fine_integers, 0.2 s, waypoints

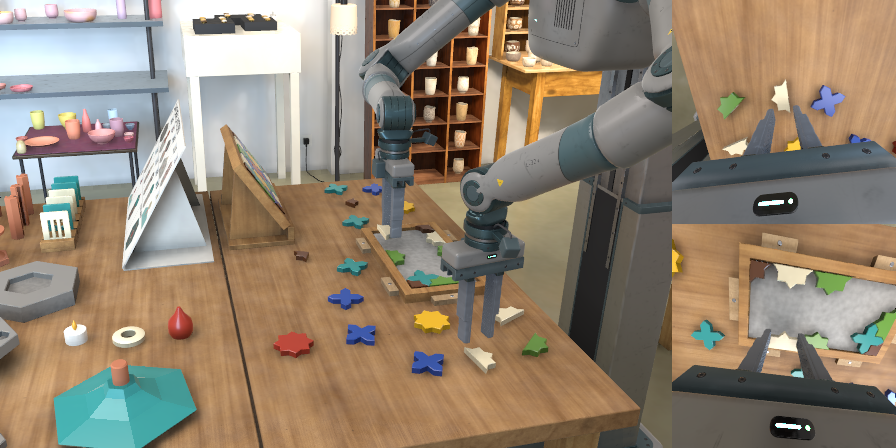R 429 -63 59, 0 0 -100, 0 100 0, 48. L 417 365 48, 0 0 -100, 99 15 0, 35. Base. Camera 893 1300 683, -22 -89 -40, -97 24 1
42943,-6303,5950,7,-31399,-74,4843,41721,36504,4766,-20477,-23762,8,3470,0,0,0

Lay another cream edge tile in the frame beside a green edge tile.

42937,-6225,5473,27,-31401,-85,3850,41699,36531,4638,-20566,-23718,19,3470,6,-18,0
